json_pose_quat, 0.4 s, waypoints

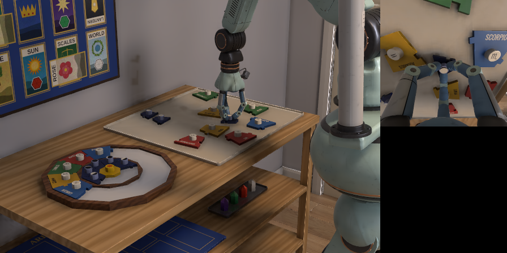R 469 -105 29, 0 0 -100, -85 52 0, 15, tips 0 -15 146, 13 8 146, -13 8 146. Base. Camera -548 1357 707, 58 -72 -37, -78 -62 -1
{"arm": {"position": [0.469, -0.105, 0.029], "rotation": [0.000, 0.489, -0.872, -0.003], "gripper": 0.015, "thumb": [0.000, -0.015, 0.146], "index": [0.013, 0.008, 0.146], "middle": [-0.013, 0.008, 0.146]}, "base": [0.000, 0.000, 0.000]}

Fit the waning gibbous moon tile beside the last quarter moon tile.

{"arm": {"position": [0.468, -0.101, 0.044], "rotation": [0.000, 0.482, -0.876, -0.002], "gripper": 0.000, "thumb": [0.000, -0.003, 0.140], "index": [-0.002, -0.001, 0.137], "middle": [0.002, -0.002, 0.137]}}
